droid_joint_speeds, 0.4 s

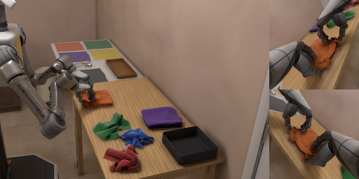R joints 31 36 -68 133 1 -80 61, 479 -30 829, 16 8 -98, 88 45 18, 41, tips 14 22 134, 25 79 135, 7 80 135, -11 80 132. L joints 5 18 -35 136 5 -83 19, 482 100 829, 15 -8 -99, -88 45 -17, 42, tips 14 -22 134, 25 -80 135, 7 -80 135, -12 -80 131. Torso joints 698. Base. Camera 336 -1734 1747, 23 87 -44, 97 -24 4

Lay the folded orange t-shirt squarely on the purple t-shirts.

[-0.04, 0.01, -0.05, -0.06, -0.06, 0.09, 0.03, 0.60, 0.000, 0.000, 0.000, 0.000, 0.000, 0.000, 0.000, 0.000, 0.000, 0.000, 0.000, 0.000, -0.06, 0.00, -0.02, -0.07, -0.03, 0.12, -0.02, 0.60, 0.000, 0.000, 0.000, 0.000, 0.000, 0.000, 0.000, 0.000, 0.000, 0.000, 0.000, 0.000, -0.001, 0.000, 0.000, 0.000]
